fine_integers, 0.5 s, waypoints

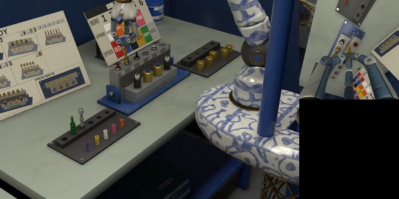R 500 124 236, 0 0 -100, 100 1 0, 4, tips 0 -10 146, 9 5 147, -8 4 146. Base. Camera -531 1280 938, 54 -67 -52, -78 -62 -1
50044,12404,23589,-22108,-22275,-53,371,0,-1036,14620,858,475,14656,-825,449,14580,0,0,0

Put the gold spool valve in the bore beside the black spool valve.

51878,-255,25279,-22144,-22287,20,0,0,-605,14347,167,78,14300,-252,163,14258,-2,-18,0
